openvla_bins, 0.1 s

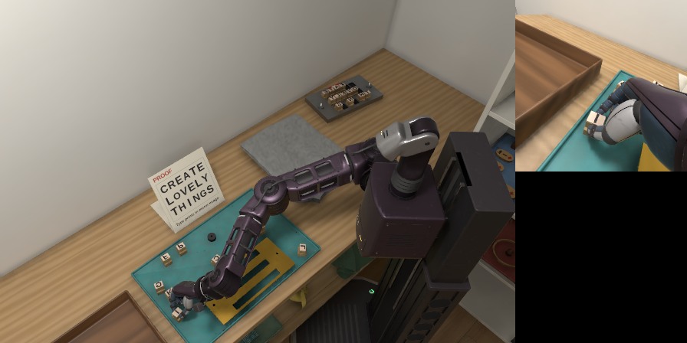R -217 380 1261, -30 85 44, -79 -48 39, 7, tips 13 25 104, 13 52 105, 6 37 62, -8 34 55, -18 33 50. Base. Camera 1246, 1 -65 -76

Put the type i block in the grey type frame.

128 126 125 128 128 128 0 128 128 128 128 128 128 128 128 128 128 128 128 128 128 127 128 128 128
